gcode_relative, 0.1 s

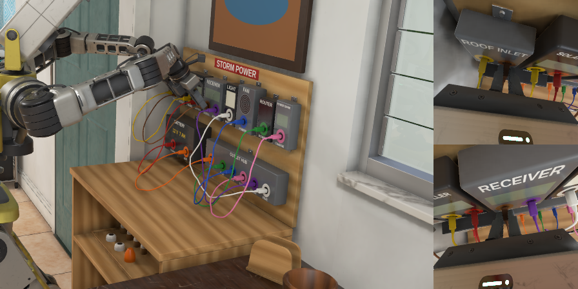R 638 53 272, 64 0 -77, 0 -100 0, 12. L 643 245 272, 64 0 -77, 0 -100 -1, 12. Base. Camera -313 -1589 665, 51 82 -27, 86 -51 7

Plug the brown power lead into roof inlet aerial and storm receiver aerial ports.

T1 G91 G1 X-3.7 Y-0.2 Z0.0 A0.0 B0.0 C0.0 S24.9
T2 G91 G1 X-3.7 Y-0.2 Z0.0 A0.0 B0.0 C0.0 S24.9
M100 (base) 0.6 0.1 0.0
